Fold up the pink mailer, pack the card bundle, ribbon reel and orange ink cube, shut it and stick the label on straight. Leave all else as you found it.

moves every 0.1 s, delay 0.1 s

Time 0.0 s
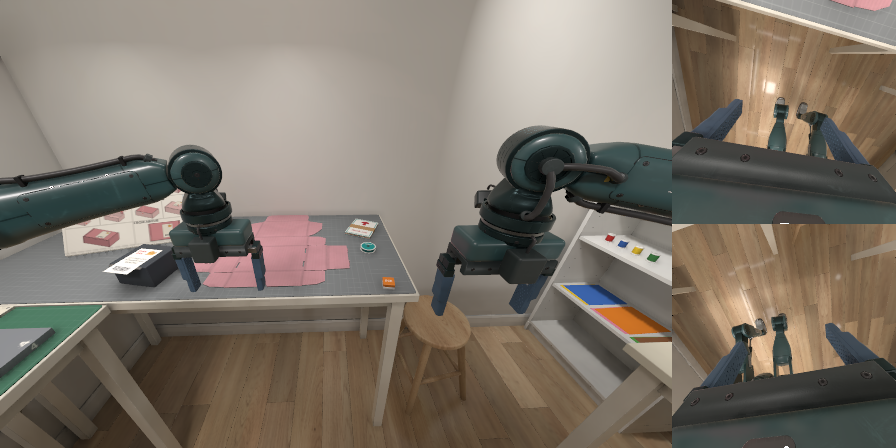C527 R549565312500600499600500502110e614522278 L445572333500600500600500503110e386528289 E498527

hold
R500498500 L500498500
R500492500e500492500 L500492500e500492500
R500484500e500484500 L500484500e500484500
R500478500e500478500 L500477500e500478500
R500474500e499477500 L500474500e501477500
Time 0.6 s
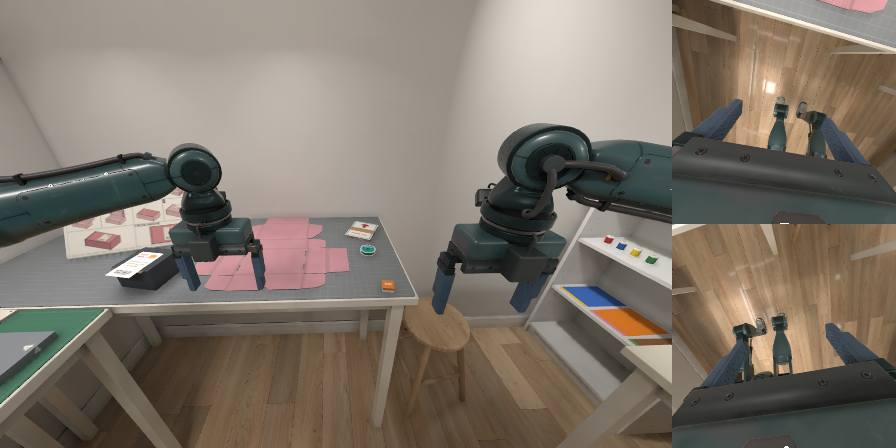C527 R549565312500600499600500502110e614522278 L445571333500600500600500503110e386528289 E498527

R500476500e499479500 L500477500e500478500
R500480500e500481500 L500480500e500481500
R500481500e500481500 L500481500e500481500
R500480500e500480500 L500480500e500481500
R500481500e500480500 L500481500e500480500
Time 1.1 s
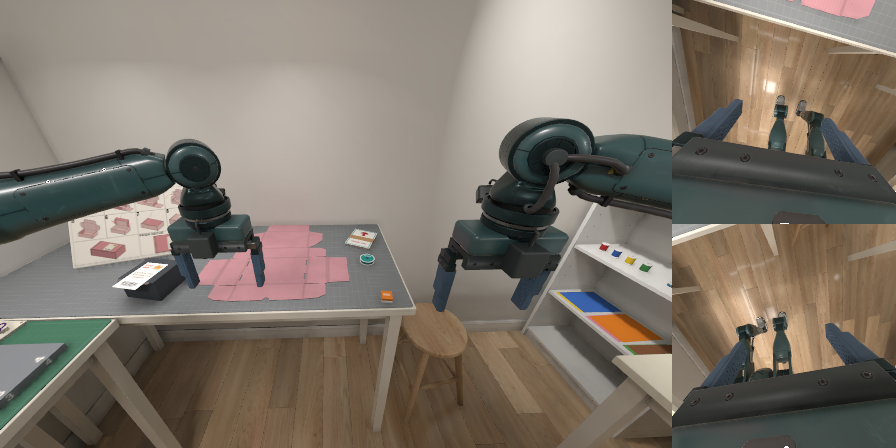C527 R549563312500600499600500502110e614522278 L445570333500600500600500503110e386528289 E498527

R500481500e500480500 L500481500e500480500
R500481500e500481500 L500481500e500480500
R500481500e500481500 L500481500e500481500
R500485500e501482500 L500485500e499483500
R500491500e501486500 L500491500e499487500
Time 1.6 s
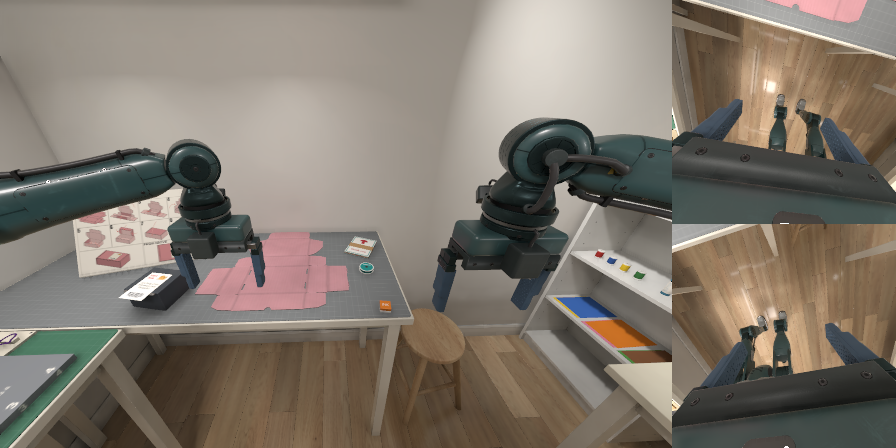C527 R549564312500600499600500502110e614521278 L445570333500600500600500503110e386528289 E498527

hold
R500500500
hold
hold
L500499500
E501508
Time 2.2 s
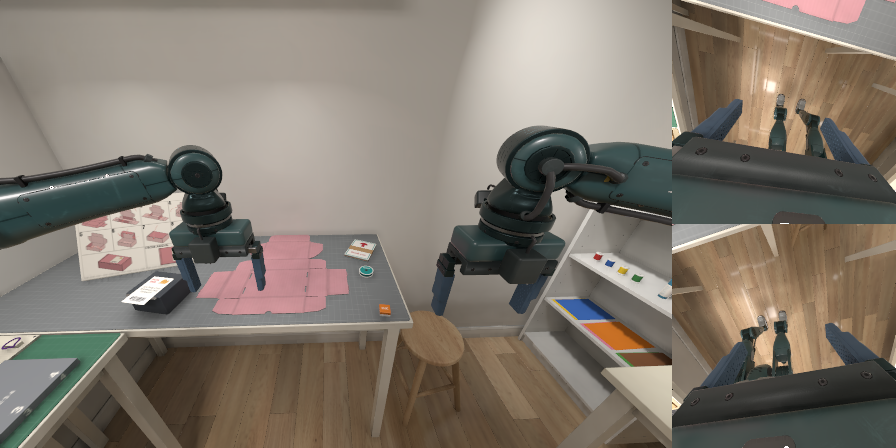C527 R549565312500600499600500502110e614522278 L445572333500600500600500503110e386528289 E498527

E503529
E506552
E507561
E506549
hold
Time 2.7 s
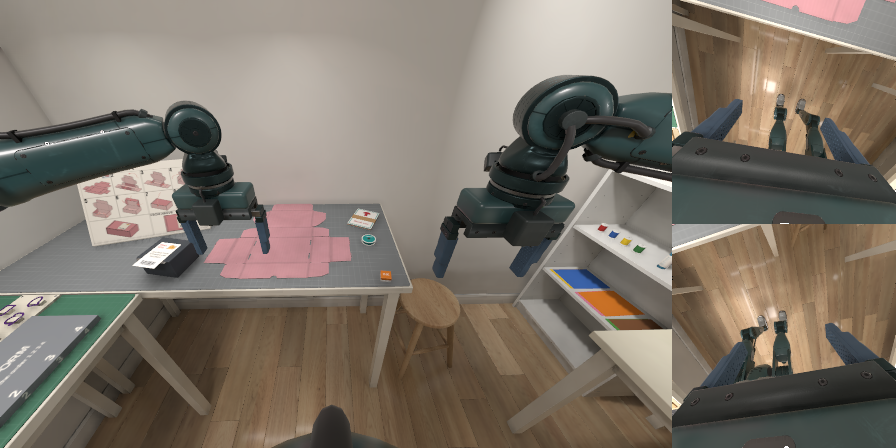C538 R550562312500600499600500499110e615518277 L448568336500600500600500501110e387524293 E500538

hold
hold
hold
hold
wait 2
B503502500
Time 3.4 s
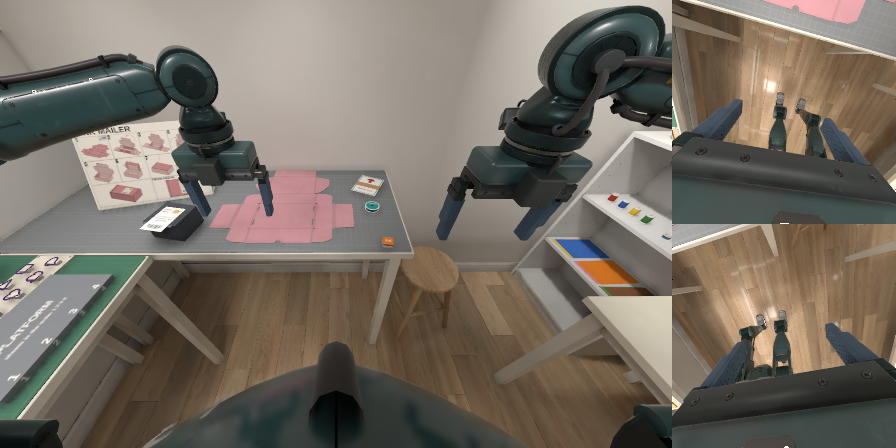C542 R551560313500600499600500499110e616517277 L448567337500600500600500500110e388523295 E500542

B510506500
B520512500
B529518500
B537523500
B544527500
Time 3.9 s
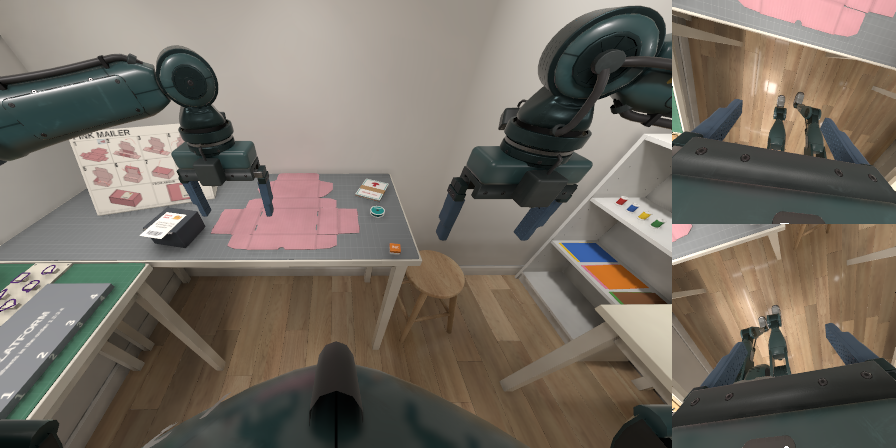C542 R551560313500600499600500499110e617517275 L448567337500600500600500500110e389523293 E500542

B549530501
B554533501
B557535500
B559536500
B560537500
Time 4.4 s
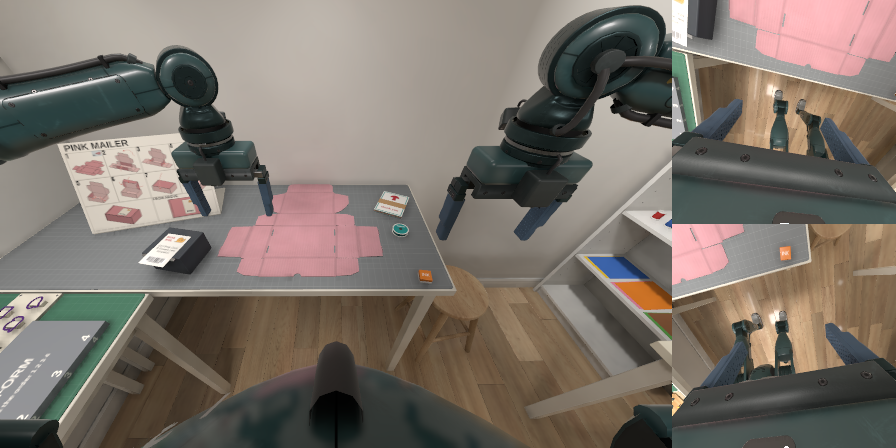C542 R551560313500600499600500499110e618517274 L448567337500600500600500500110e390523292 E500542

B559537500
B555535500
B552532501
B547528501
B541525500
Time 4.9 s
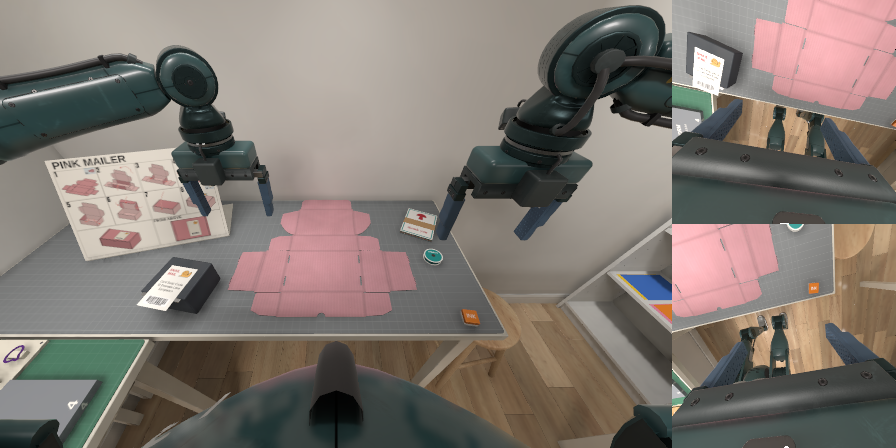C542 R551560313500600499600500499110e617517274 L449567337500600500600500500110e390523292 E500542

B533521500
B525516500
B517510500
B508505500
hold
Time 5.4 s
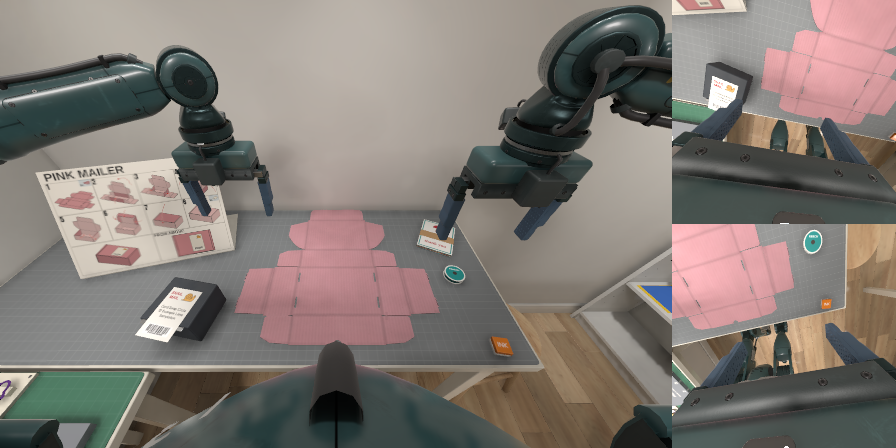C542 R551560313500600499600500499110e616517276 L449567337500600499600500500110e388523295 E500542

hold
hold
hold
hold
hold
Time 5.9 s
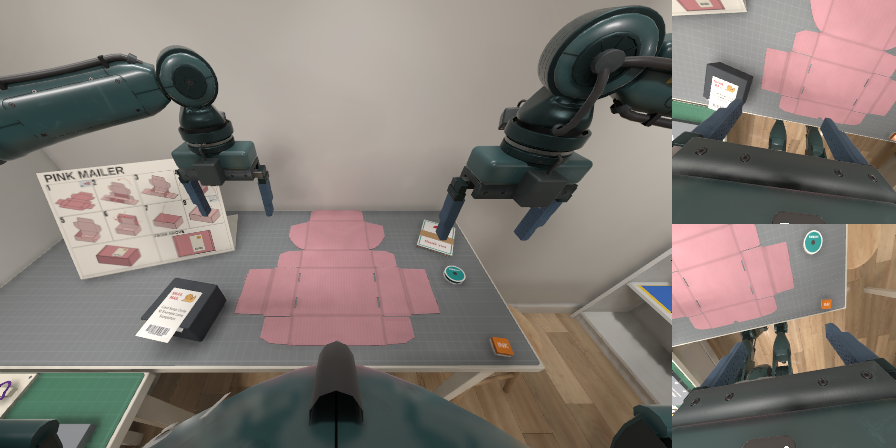C542 R551560313500600499600500499110e616517277 L448567337500600500600500500110e388523295 E500542

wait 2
R499501499499500500500
R498503496497500501500
R497505492494499502500
R496507489491498502500
R495509485489498503500
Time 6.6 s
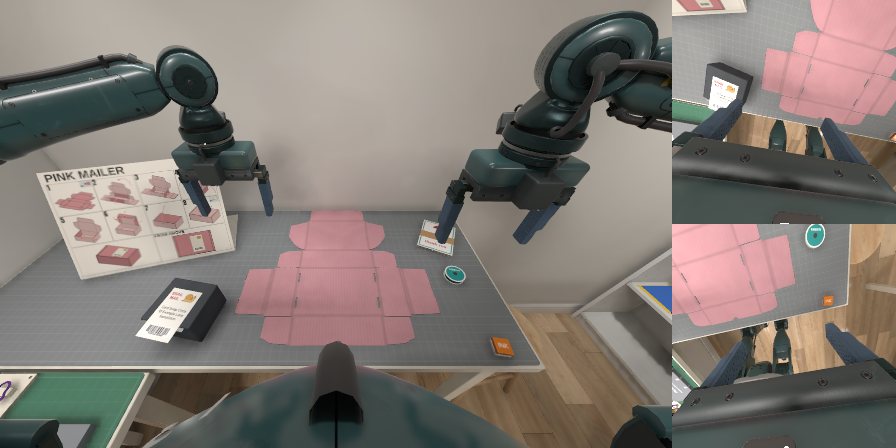C542 R550561311498600495600502499110e616517277 L448567337500600500600500500110e388523295 E500542

R493510482486498504500
R492510478483498505500
R490510475481498506500
R489508472479498507500
R487505470476498508500
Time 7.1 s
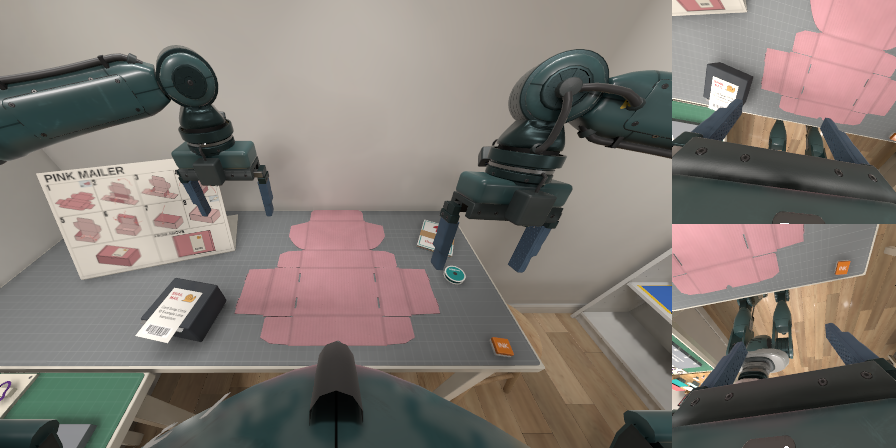C542 R546567299490593465599511501110e615523280 L448567337500600500600500500110e388523295 E500542

R486501469474499509500
R484497468472500511500
R482492469471502512500
R480486472471504513500e499515504
R477480478470507513500e498513504
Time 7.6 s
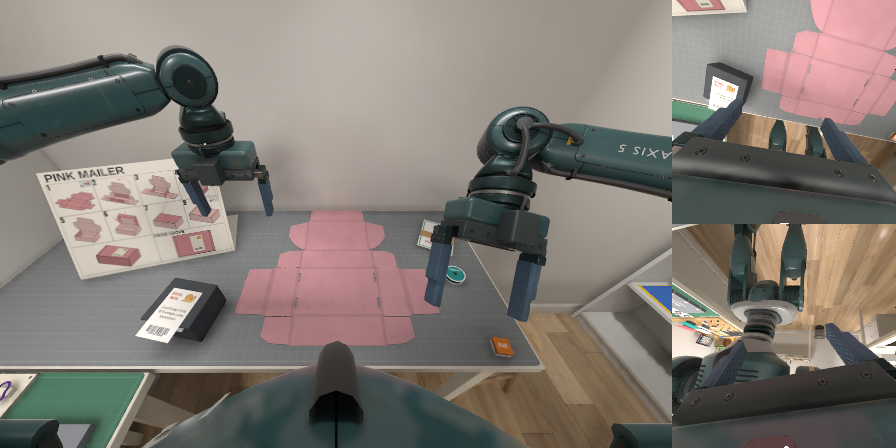C542 R537565283474562426595529491110e614531284 L448567337500600500600500500110e388523295 E500542

R473473484469511513500e500514502
R468467492469517511500e502513499
R463460503468523508500e504510496
R460456515466527504500e503508496
R460454527465530500500e504505494
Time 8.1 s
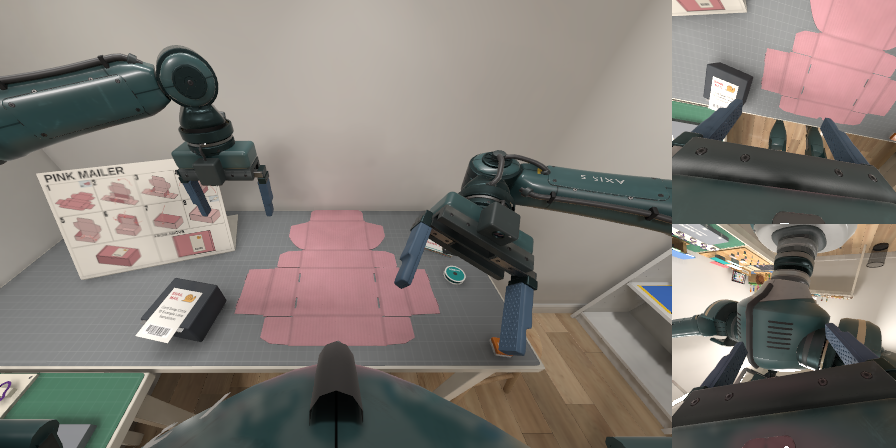C542 R523551278447514417582532453110e615535284 L448567337500600500600500500110e388523295 E500542

R464456536464531497500e506501491
R469461542463530494500
R475468548462528493500
R482476553461526493500
R488485557460526493500
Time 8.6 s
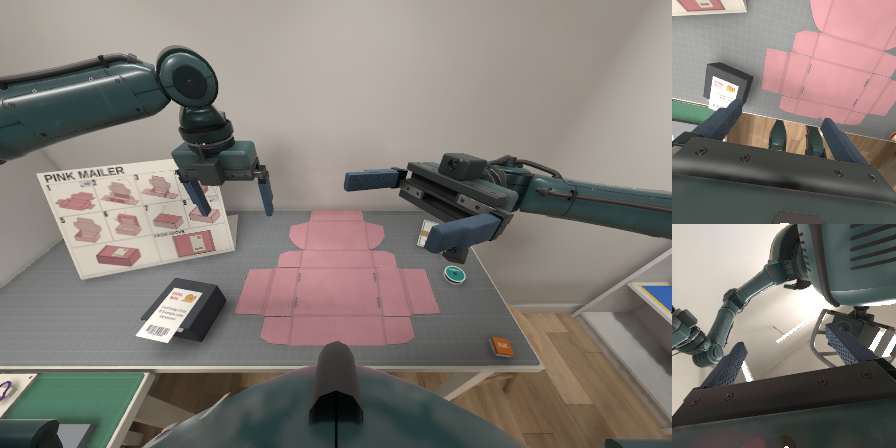C542 R504529300409475466540474412110e618536279 L448567337500600500600500500110e388523295 E500542

R493495561459525493500
R497506564459525493500
R502517566460525492500
R507528567462525492500
R512537566463526492500
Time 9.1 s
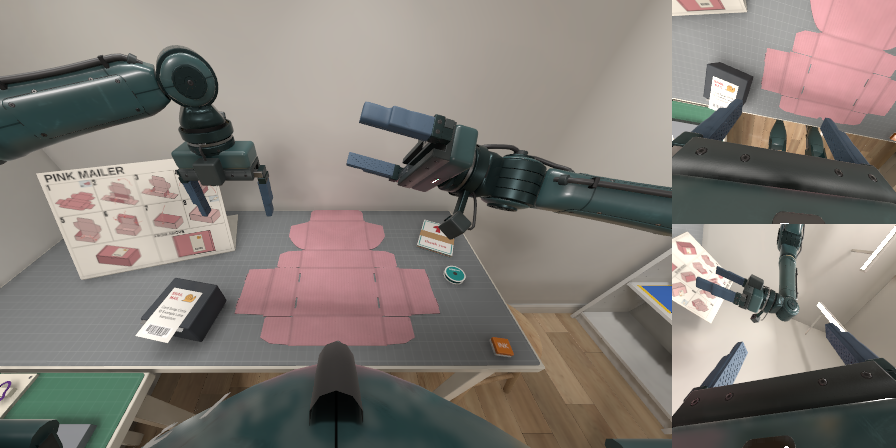C542 R502530329404482521503420440110e618536278 L448567337500600500600500500110e388523295 E500542

R517545564465526491500
R521550559467526490500
R524553553469525489500e490503514
R527556545470525488500e489505515
R529556536471524488500e487506516
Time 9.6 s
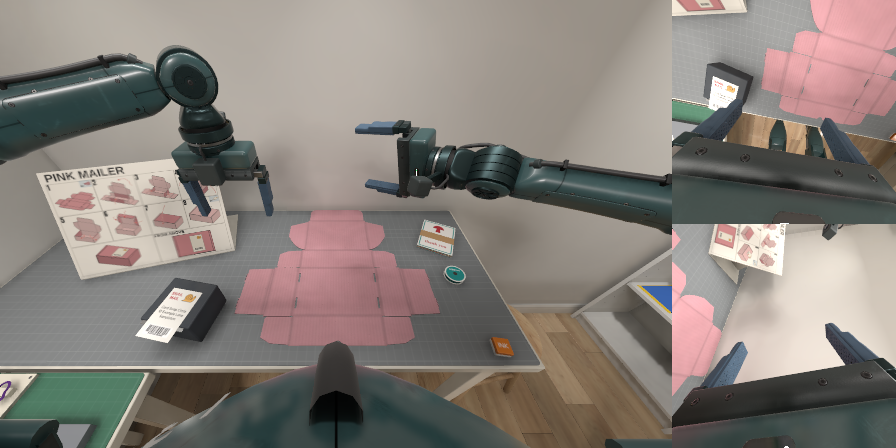C542 R511554361424523561475403504110e614536284 L448567337500600500600500500110e388523295 E500542

R530553527472523488500e486503515
R530552518473522488500e487504515
R530548510474520488500e486504515
R528543503476519489500e485505514
R527539497477518489500e487505512
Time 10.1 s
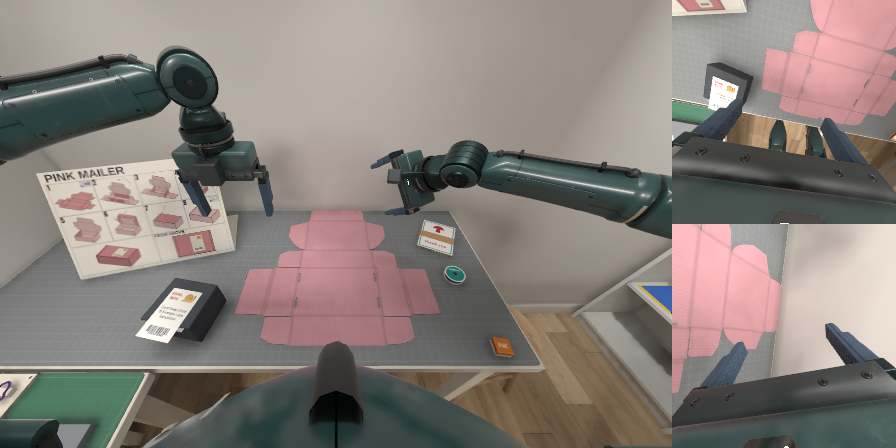C542 R529584373463572559470431566110e606539294 L448567337500600500600500500110e388523295 E500542

R524534492478517490500e486504512
R522529488479515490500e488504510
R520524485480514490500e487504510
R518520484482512490500e489504508
R515516484484511491500e490503507
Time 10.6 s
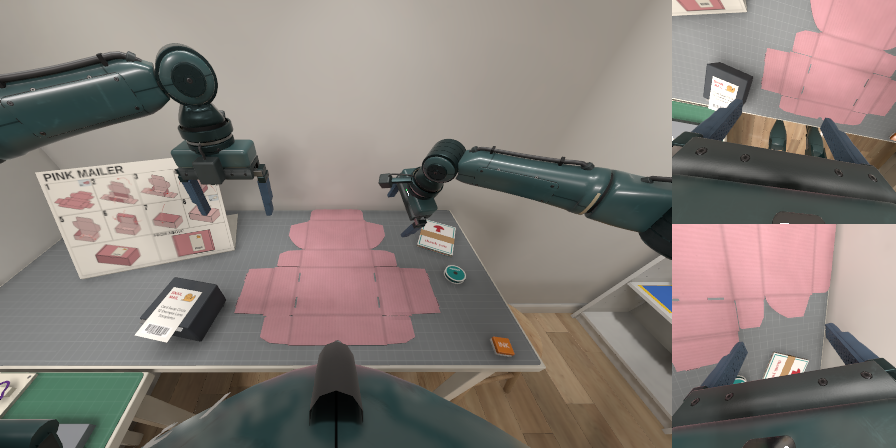C542 R540600367491594533484466593110e599541299 L449566337500600500600500500110e388523295 E500542

R513513484485509492500e491503506
R511509485487508493500e491503506
R509506486489507494500e492503505
R507506487490506495500
R506505489492505496500
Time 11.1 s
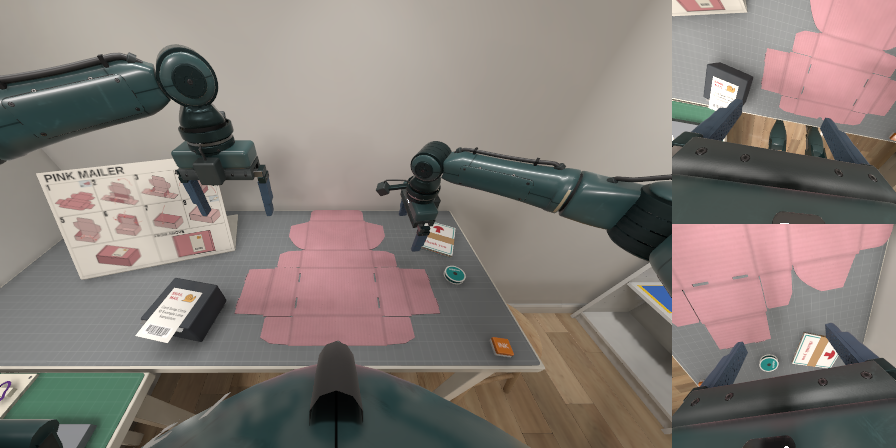C542 R546606360506599511495489599110e595543302 L448567337500600500600500500110e388523295 E500542

R505503492494504496500
R503501494496502497500
R502500497497501498500
R501500499
hold
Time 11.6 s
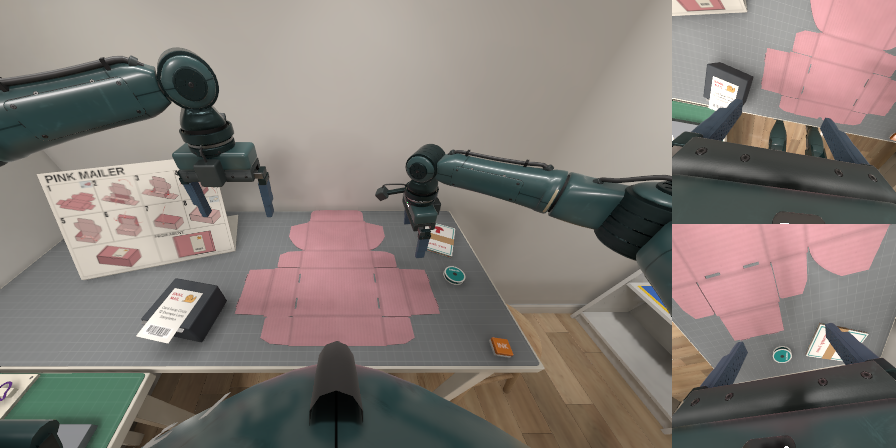C542 R548607356512599500501500600110e593544303 L448567337500600500600500500110e388523295 E500542

hold
R500507503500500500486 L499516508501500501485
R500513506500500500471 L498532516502500502469
R500518507 L498541520502500502500
R500517507501500500466 L498539520502501502467
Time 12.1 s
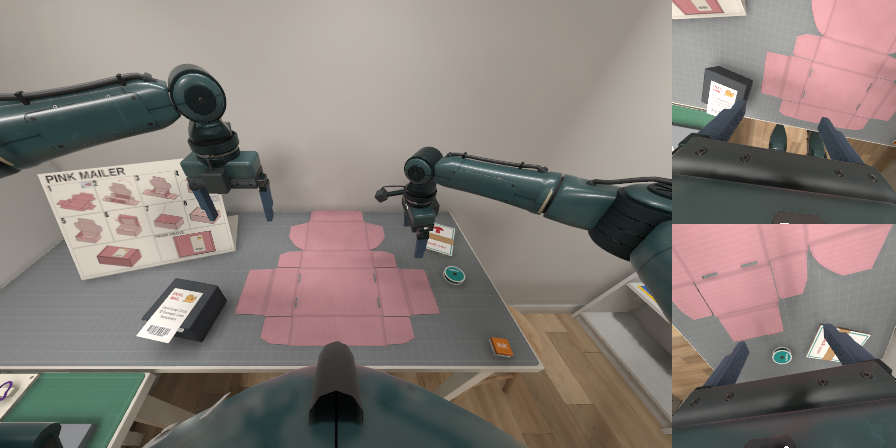C542 R548610357513599500501500600100e592545304 L448574340498600501600502500097e388526296 E500542

R501516506 L499538519502501502500
R500516506500500500470 L498538519502500502470
R500517506 L498539519502500502500
R500517505500500500473 L498539520503500502472e510512508
R501517504 L498539520503500502500e512512509
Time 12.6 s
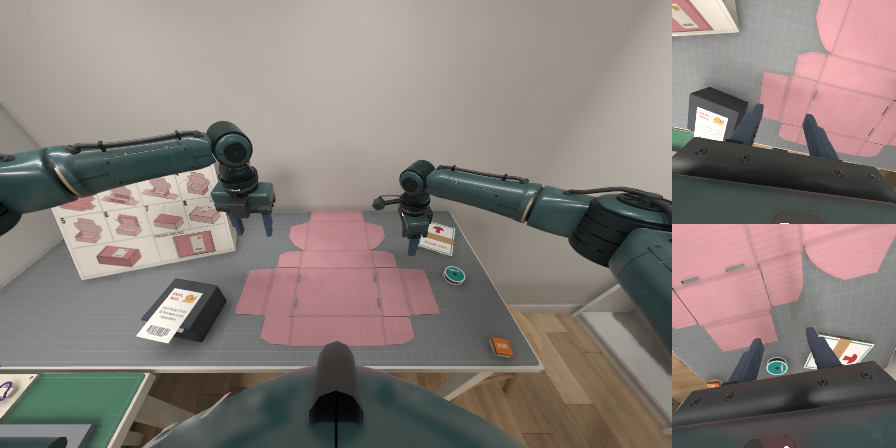C542 R549620361513599500501500600051e589551305 L447596351494600504600506500047e394536301 E500542

R501517504500500501477 L498538519503500502475
R500517504 L498538519502501502500
R500517503501500500481 L498539519502501502481
R501517502 L498540516503500503500
R501518502500500500485 L498541513503500502491
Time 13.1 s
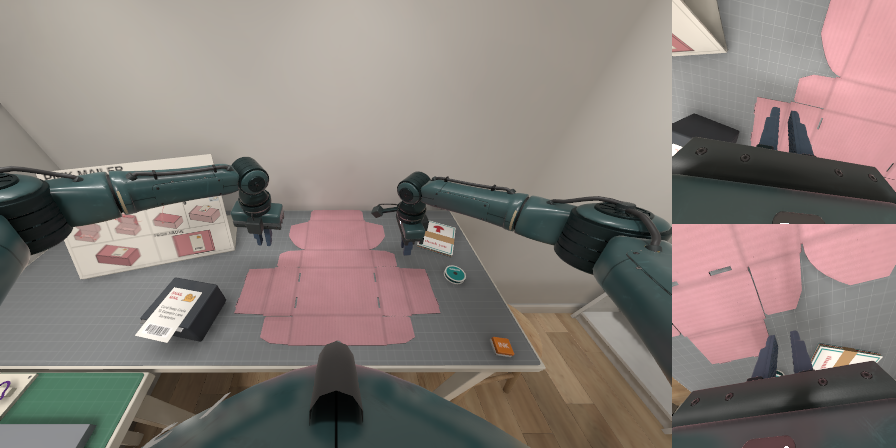C542 R549627362512599500501500600015e587554305 L446614361491599508600510499009e399543305 E500542

R501518501 L498541509502500501500
R500517501 L498540505e511517503
R501517500 L499532502e509513502
R501516500 L499522501
R501510500 L500511500
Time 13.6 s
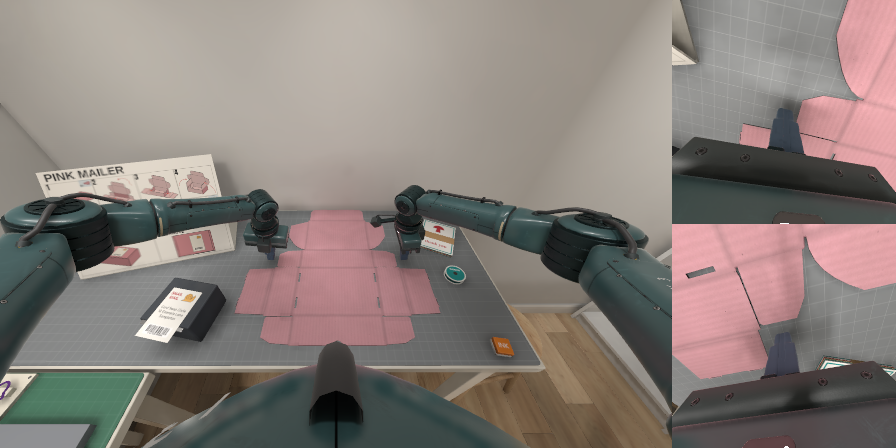C542 R549636363512599500501500600000e584558305 L445635365488599510599512499000e406552307 E500542

L500503500
hold
hold
R494502500 L504503500
R489502500 L508503499
R483502500 L513502499
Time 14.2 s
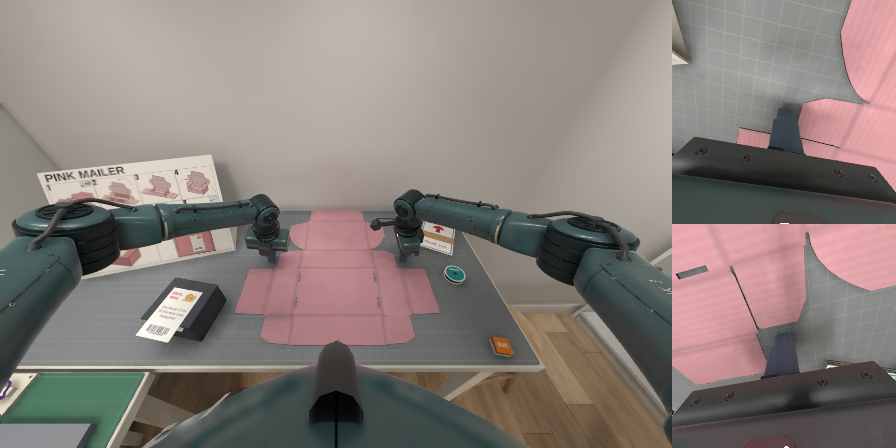C542 R549638363513599500501500600000e583560306 L445637365487599511599513500000e406554307 E500542

R484502500e491498504 L515502499
R488501500 L511501500
R493499500 L506499500
R493496500 L506496500
R494493500 L506492500
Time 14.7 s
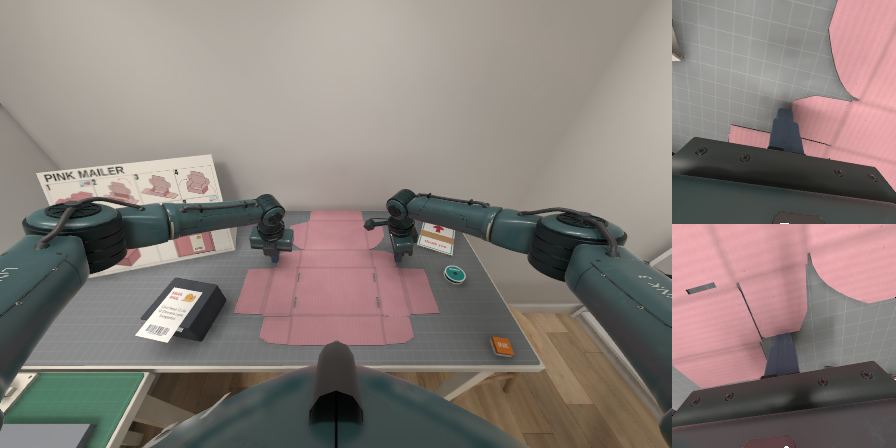C542 R545638363514599500501500600000e580559307 L447637365487599510599513500000e408554308 E500542

R493489500 L507489500
R492488499 L508488499
R491488500 L510488499
R490488500 L511488499
R488488499 L512488500
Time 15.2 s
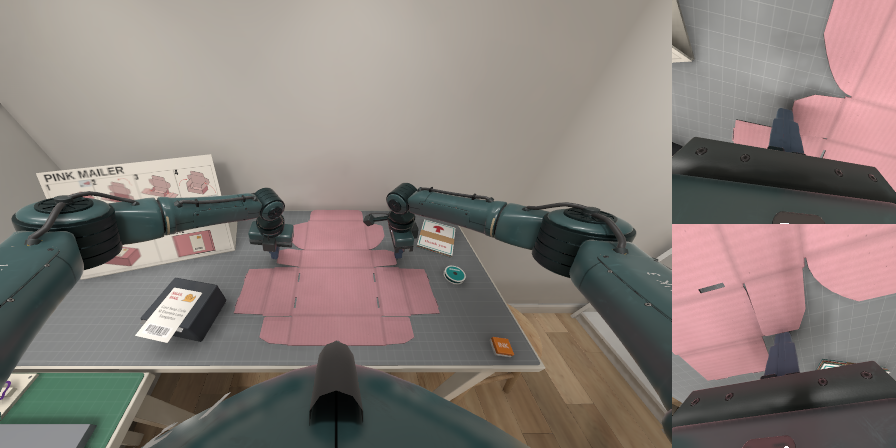C542 R543633363513599500501500600000e581556307 L450631364488599511599512499000e408552308 E500542

R494489500 L506488500
R496493500 L504492500
hold
hold
hold
R515511500 L492513500
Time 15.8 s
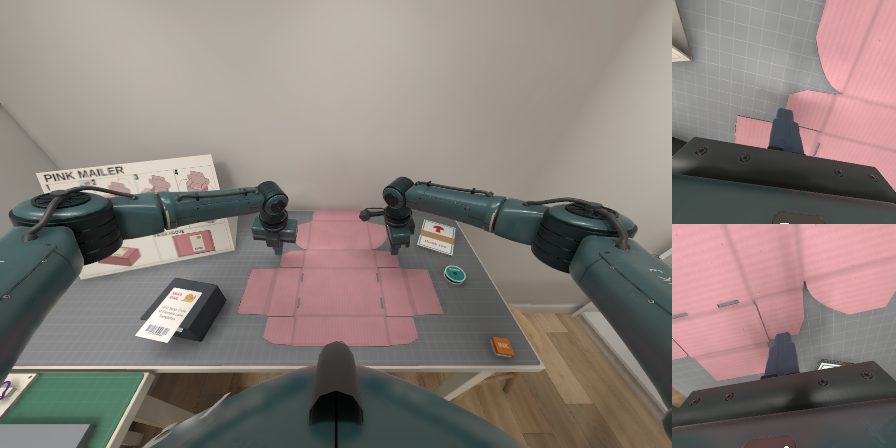C542 R541630363512599500501500600000e581555308 L452628365488599511599512499000e408550309 E500542

R527522499 L485524501
R523524499 L487525501
R509517500 L495516501
R498509500 L502508500
R494504499 L506503499e506499503
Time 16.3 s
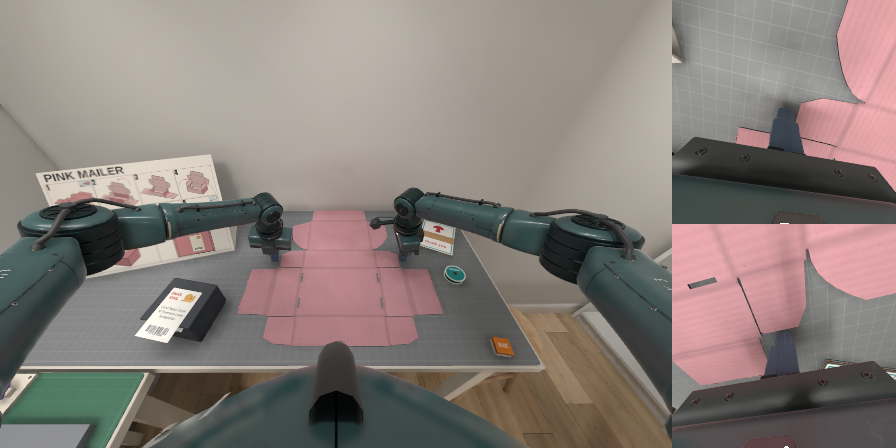C542 R549638362512599500501500600000e584559305 L447636365488599511599512499000e407555307 E500542

R491501500 L509502499
R490501500 L511502500
L508502500
R495501500
hold
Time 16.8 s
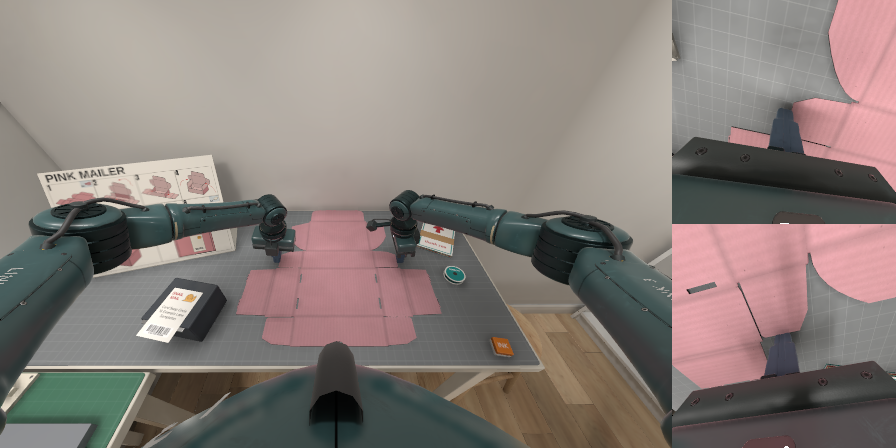C542 R547639363513599500501500600000e582560306 L449637365487599510599513500000e409555309 E500542

hold
R495500500 L508501500
R495499500 L508499500
R496495500 L508496500
R495492500 L507493500
R494489500 L507490499
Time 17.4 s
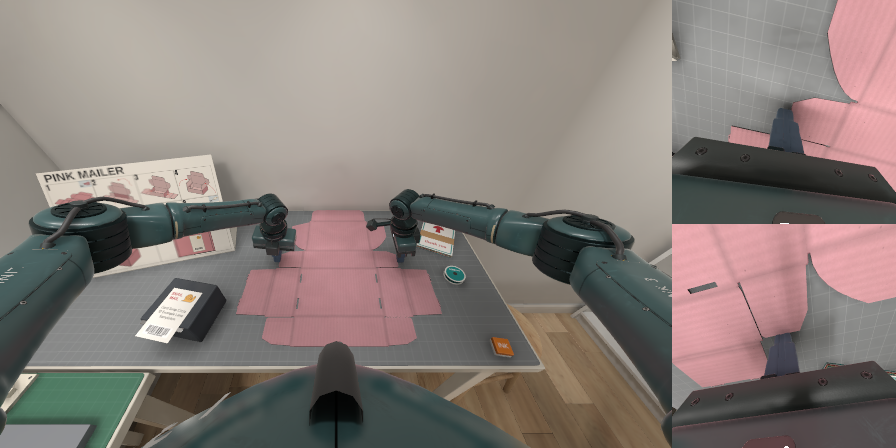C542 R547637362513599500501500600000e582559306 L449636365486599510599514500000e409554308 E500542

R492489500 L508489499
R491489500 L509488500
R490488500 L510488500
R489488500 L511487500
R494489500 L506488500
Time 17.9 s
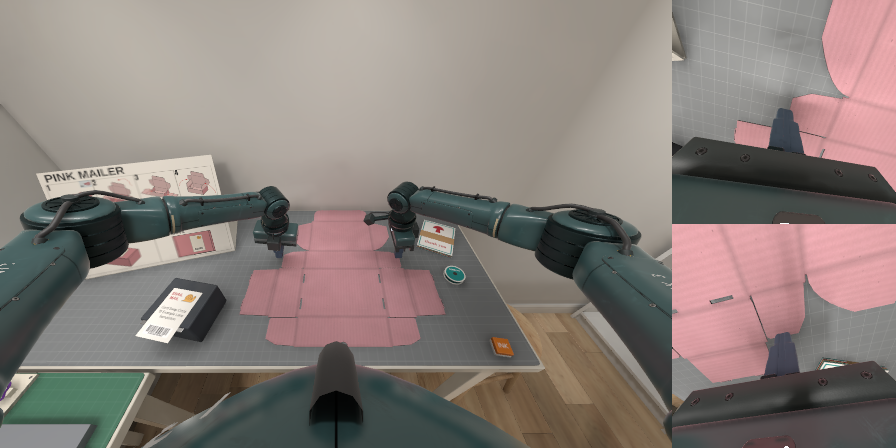C542 R544631362512599500501500600000e582557306 L452630365488599511599512499000e409551309 E500542

R496493500 L504492500500500500500
L502498500
hold
R500500500
R503502500e503496499 L498502500
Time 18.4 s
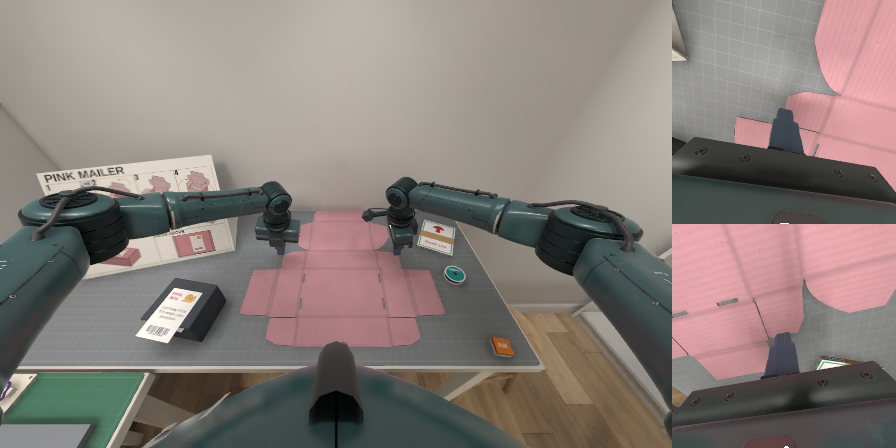C542 R543630362512599500501500600000e582556307 L453628365488599511599512499000e410551309 E500542

R515512500500500504500 L489512499
R526522500500500508500 L480522498
R522524499500500508500 L483523498e494507496
R509517500 L493517500
R497509500 L502508501
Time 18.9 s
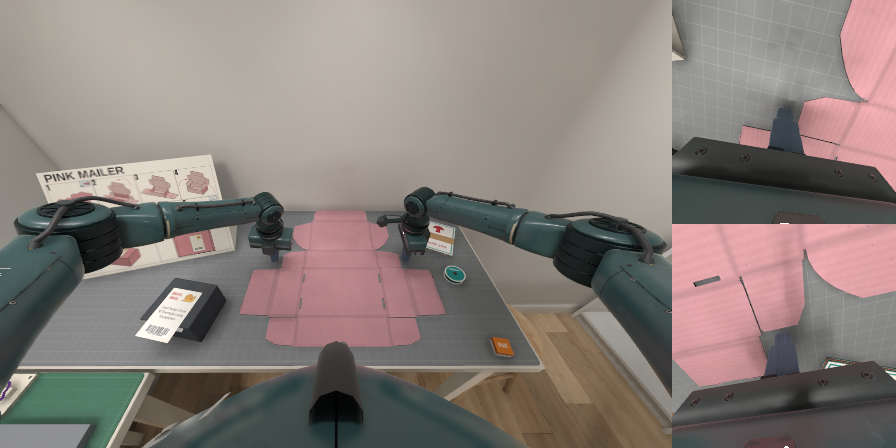C542 R550637362503600500501500600000e588558303 L447636364488599510599512499000e407554308 E500542

R491503500 L506503500
R489501500500500501500 L509501500
R490500500 L509501500
R493500500500500502500 L506500500500500498500
R495499500500500504500 L505499500500500495500
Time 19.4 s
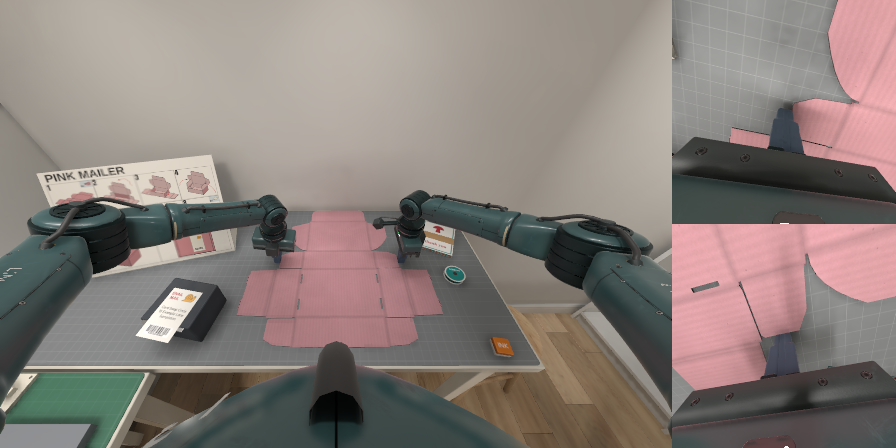C542 R547639362503600500501500600000e586560304 L449637365487599510599513500000e409554308 E500542

R495497500500500506500 L505497500500501494500
R495495500500500506500 L504495500500501494500
R495495500
hold
L505499499
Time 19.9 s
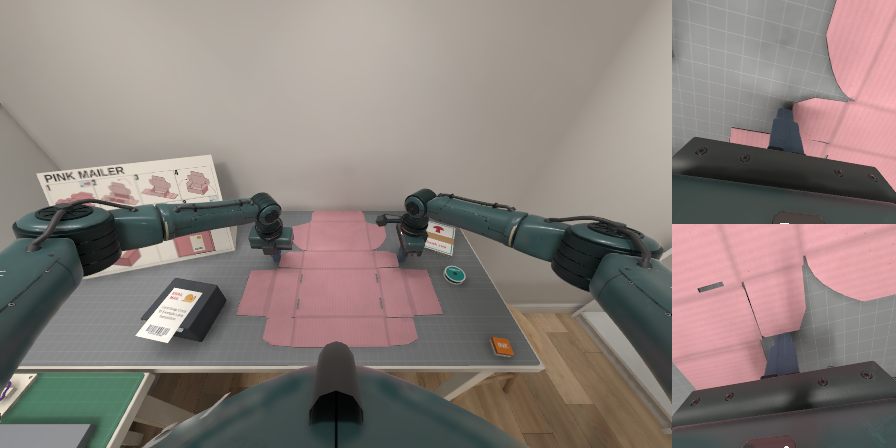C542 R546637362496600500501500600000e588560303 L450636365494599510600506499000e406554307 E500542

L502499499500500499500
hold
hold
R503499499501508500500
R505498499502515500500
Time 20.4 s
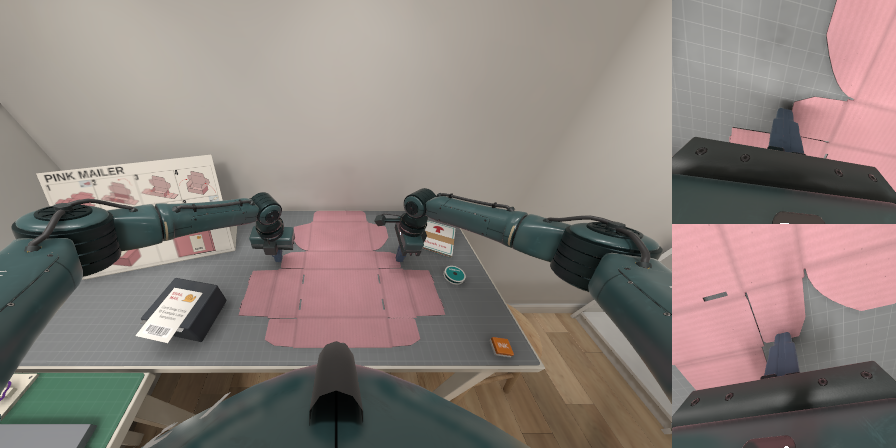C542 R546637362496600501505499600000e589560302 L450636364495599510600505499000e406554307 E500542

R506498499502519500500
R506498499502520500500
R505498499501520500500
R505498499501519499500
R503499499502519499500e503496500
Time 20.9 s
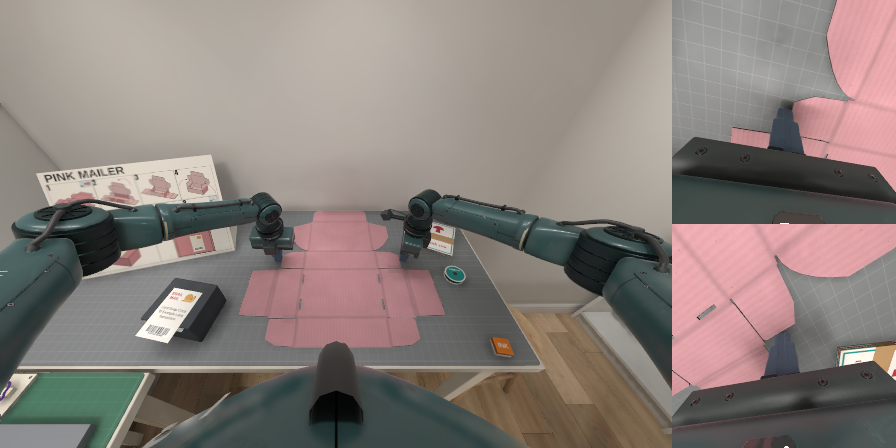C542 R549636362497600505536496593000e592560301 L450635364495599510600505499000e406554307 E500542

R501500500502519499500
R501500501502519500500
R500501500501519500500
R501501500501519500500
R500501500502519499500
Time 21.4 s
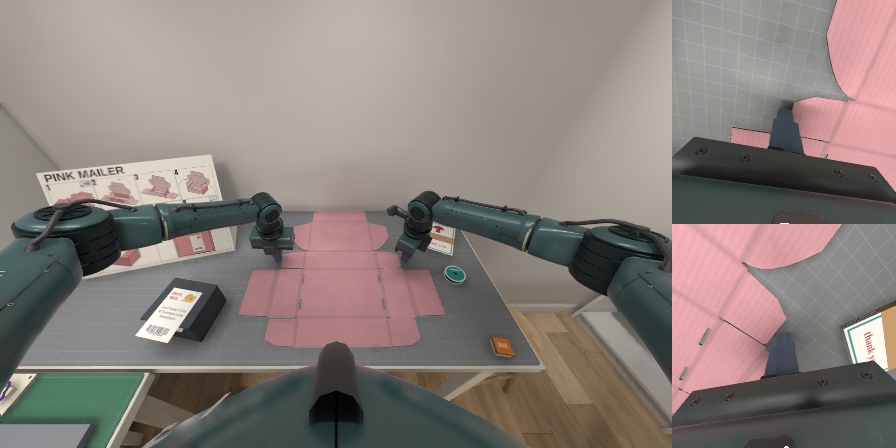C542 R550636362501600508568493573000e592560300 L450635364495599510600505499000e406554307 E500542

R500501500502520499500
R500501500502520500500
R501501501502519500500
R501501501502519500500
R500501500501519500500
